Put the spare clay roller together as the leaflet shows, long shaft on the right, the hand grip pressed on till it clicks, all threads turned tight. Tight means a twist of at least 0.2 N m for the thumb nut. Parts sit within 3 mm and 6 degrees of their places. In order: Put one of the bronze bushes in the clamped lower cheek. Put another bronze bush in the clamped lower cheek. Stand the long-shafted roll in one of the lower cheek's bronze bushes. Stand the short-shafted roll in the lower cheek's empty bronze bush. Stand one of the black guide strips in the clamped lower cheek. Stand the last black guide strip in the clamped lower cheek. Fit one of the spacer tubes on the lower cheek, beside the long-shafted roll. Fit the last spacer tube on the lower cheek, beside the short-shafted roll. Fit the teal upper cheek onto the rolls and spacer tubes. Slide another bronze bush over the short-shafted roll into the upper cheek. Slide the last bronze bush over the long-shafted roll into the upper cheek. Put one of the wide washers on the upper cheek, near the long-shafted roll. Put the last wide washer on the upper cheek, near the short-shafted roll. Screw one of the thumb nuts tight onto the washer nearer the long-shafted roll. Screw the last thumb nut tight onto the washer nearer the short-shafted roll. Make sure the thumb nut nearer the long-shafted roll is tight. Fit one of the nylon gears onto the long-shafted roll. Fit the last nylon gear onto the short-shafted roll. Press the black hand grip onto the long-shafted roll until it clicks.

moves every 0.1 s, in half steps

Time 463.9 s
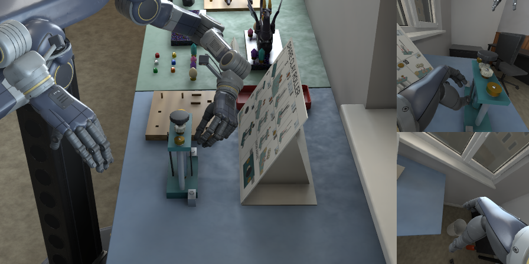C534 R441678495500600500590500456096t515488623i521606624m504606625r487607622l472604602e367683520 L495744601439570463468521592030t515475624i524430626m506431625r490460566l478461559e499726720

L509460506495532489500t500512500i500488500m500488500e534486475
L511462510493532488500t500520500i500481500m500480500e531488474
L512466512492534486500t500525500i500476500m500476500e529484475
L513470513492534486500t500524499i500477499m500477500e530482472
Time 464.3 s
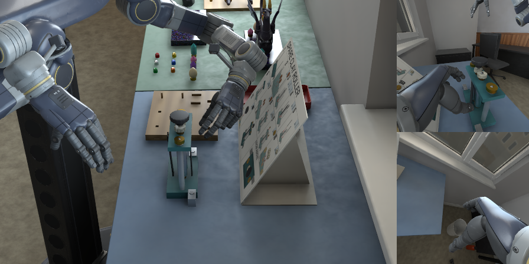C534 R441678495500600500590500456096t515488623i521606624m504606625r487607622l472604602e367683520 L498737603439575475495528596078t515499625i524406626m506407626r490460566l478461559e506722714

L513472513492532486500
L512476516492532486500
L513478518492534486500
L513480518493534485500m500499500
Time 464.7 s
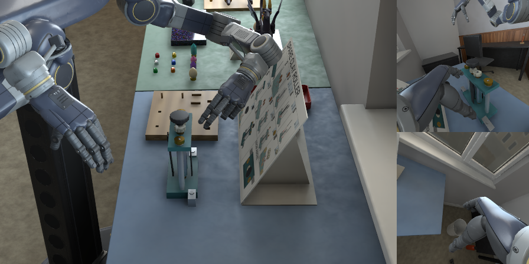C534 R441678495500600500590500456096t515488623i521606624m504606625r487607622l472604602e367683520 L501732607442580485522533592096t515510624i524396625m506396625r490460566l478461559e511719708

L512480519493532485500
L508482521493532485500e522474479
L505484520492532484500e522472482
L502484522492532484500e517478482
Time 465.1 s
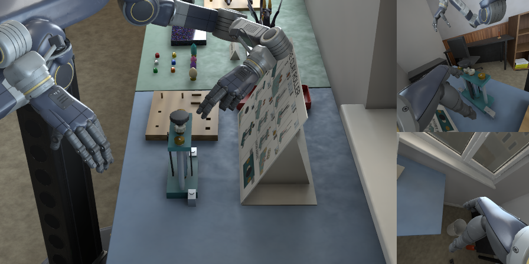C534 R441678495500600500590500456096t515488623i521606624m504606625r487607622l472604602e367683520 L503728611450586494548534581096t515510624i524396625m506396625r490460566l478461559e516713704

L497484523492532484500e516480483
L491486524492532484500e514480484
L485488521492532484500e512482485
L478488518492532484500e511482484
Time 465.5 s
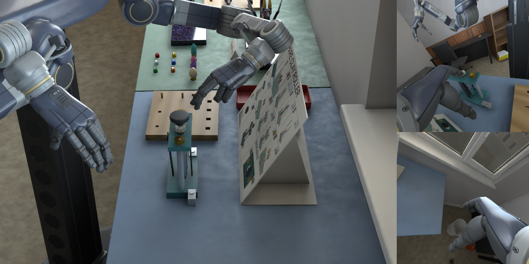C534 R441678495500600500590500456096t515488623i521606624m504606625r487607622l472604602e367683520 L501726616460592500570531565096t515510624i524396625m506396625r490460566l478461559e519709700

L475490513494532483500e512482481
L474492511494530483500e512480478
L470494509495530484500
L471494506494532483500
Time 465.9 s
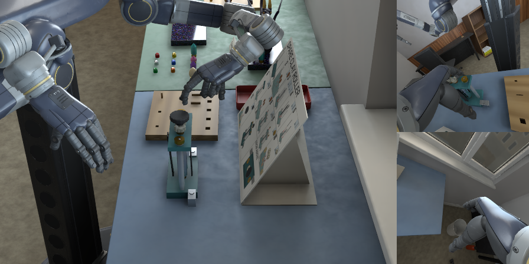C534 R441678495500600500590500456096t515488623i521606624m504606625r487607622l472604602e367683520 L496724618473596503587523544096t515510624i524396625m506396625r490460566l478461559e522705697

L470494504494532483500
L470494504494530483500
L470494504496530482500
L471494502496532482500e512474469
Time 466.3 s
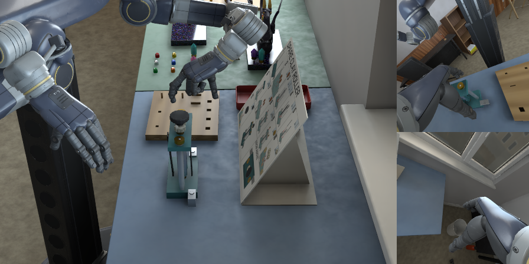C534 R441678495500600500590500456096t515488623i521606624m504606625r487607622l472604602e367683520 L490723618488599504597511522096t515510624i524396625m506396625r490460566l478461559e524702690

L469494500496532482500e512470469
L468496501496530482500e510470466
L468496501496530482500e510456470
L469496500496532482500e509450469
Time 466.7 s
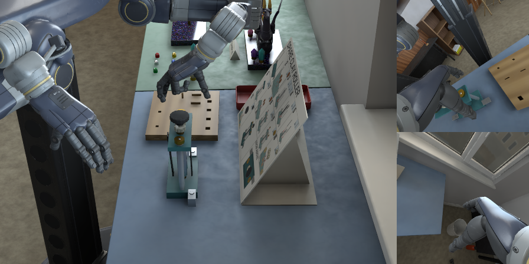C534 R441678495500600500590500456096t515488623i521606624m504606625r487607622l472604602e367683520 L484722618503600502600497497096t515510624i524396625m506396625r490460566l478461559e526694683

L469496500497532480500e505462459
L469496500498530482500e501470452
L468494498498530482500
L468496498497532480500e498456454
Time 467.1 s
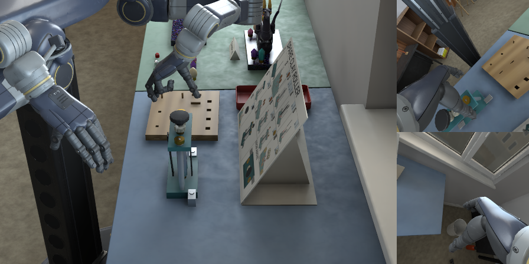C534 R441678495500600500590500456096t515488623i521606624m504606625r487607622l472604602e367683520 L478721617518598498595482474096t515510624i524396625m506396625r490460566l478461559e527686674

L468496498498532482500e494446452
L467496497498530482500e490452450
L467498497500530481500e487464445
L467496497501532483500e481468439
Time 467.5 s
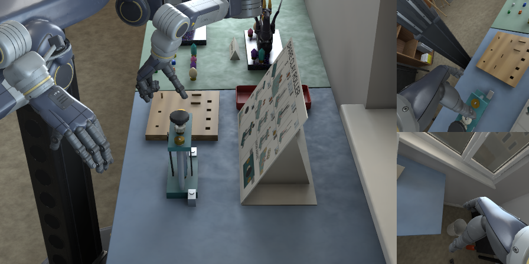C534 R441678495500600500590500456096t515488623i521606624m504606625r487607622l472604602e367683520 L472721615531595492582469452096t515510624i524396625m506396625r490460566l478461559e525676662

L466496495501532483500e476452442
L468498494501532483500e473450444
L467498492501532483500e467462438
L467500492501532483500
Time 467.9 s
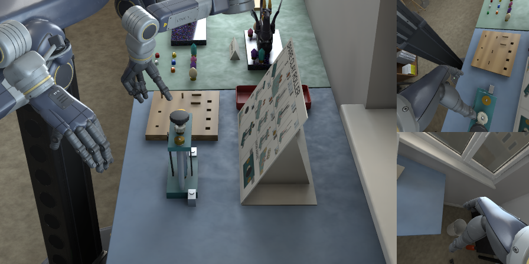C534 R441678495500600500590500456096t515488623i521606624m504606625r487607622l472604602e367683520 L465720613540590484563460433096t515510624i524396625m506396625r490460566l478461559e518666649

L469506488502532485500
L476512484504532483500
L490520487504532483500
L502528492502532485500e476496468
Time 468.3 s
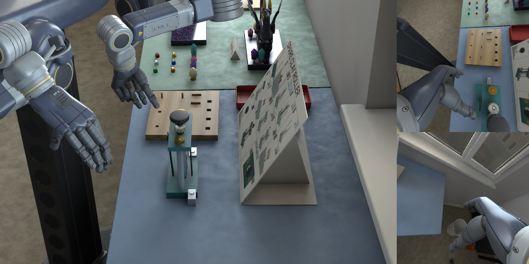C534 R441678495500600500590500456096t515488623i521606624m504606625r487607622l472604602e367683520 L461723609546585476539456419096t515510624i524396625m506396625r490460566l478461559e511665636

L511532495503532486500e480478482
L516532499503534486500e483478487
L518534503503534486500e487494487
L518538503503534486500e492506486
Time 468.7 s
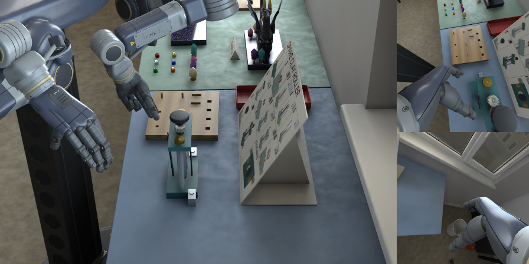C534 R441678495500600500590500456096t515488623i521606624m504606625r487607622l472604602e367683520 L465731608548581466512455411096t515510624i524396625m506396625r490460566l478461559e507662633

L517540504502534487500e494512487
L516542507502534487500e493514485
L513544506502534487500e492516484
L509548506501532490500e490518483
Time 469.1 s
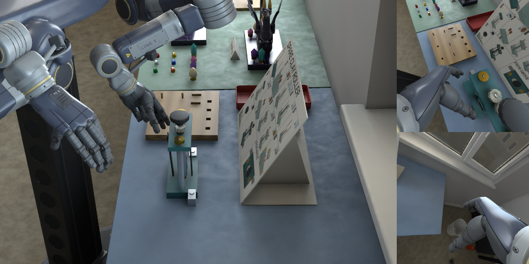C534 R441678495500600500590500456096t515488623i521606624m504606625r487607622l472604602e367683520 L468741608545577454484456411096t515510624i524396625m506396625r490460566l478461559e505665629

L506552506500522493500
L503554505500512496500
L500546504499506498500
L499534503
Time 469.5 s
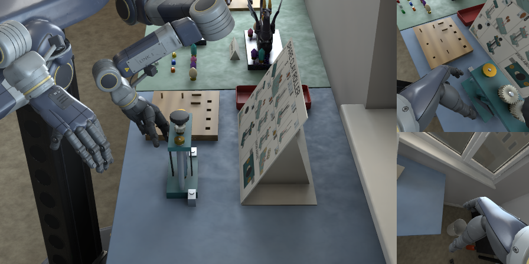C534 R441678495500600500590500456096t515488623i521606624m504606625r487607622l472604602e367683520 L469752608543575450475457413096t515510624i524396625m506396625r490460566l478461559e503671626

L507518503
L514506503
L518500503
L515498502
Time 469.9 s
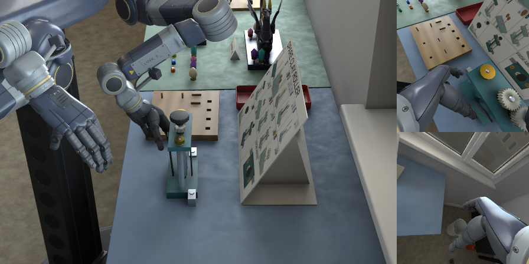C534 R441678495500600500590500456096t515488623i521606624m504606625r487607622l472604602e367683520 L472753608543575450475457413096t515510624i524396625m506396625r490460566l478461559e505672627

L508498502
hold
hold
L504498502
L507498503e503492505
